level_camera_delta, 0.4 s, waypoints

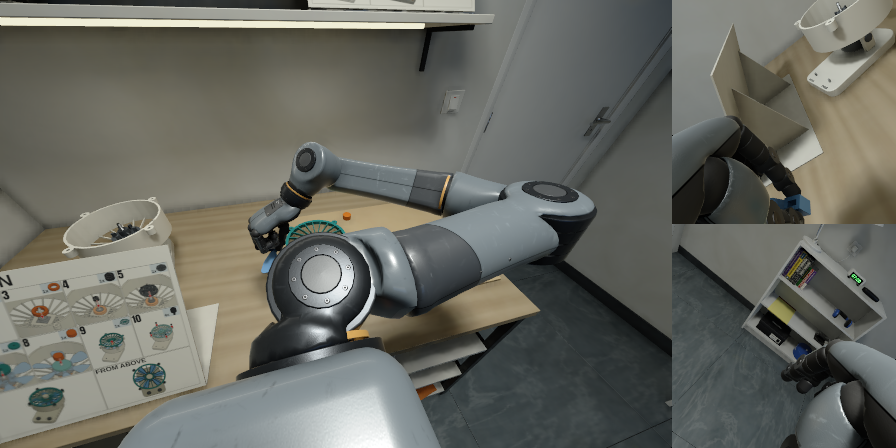R 438 285 -252, 0 100 0, 97 1 25, 96, tips 17 -13 122, 29 106 123, 6 107 125, -18 107 121. L -149 374 368, -5 100 -4, 92 6 39, 1, tips 16 -32 124, 24 -56 125, 6 -44 69, -13 -41 61. Base. Head 76 40. Camera 552, 0 64 77, 100 0 0

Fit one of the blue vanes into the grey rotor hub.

R500500501500501499500t500500500i500500500r500500500 L390453528501535500499t501493498i499508497m500499498r500499499 B500500500
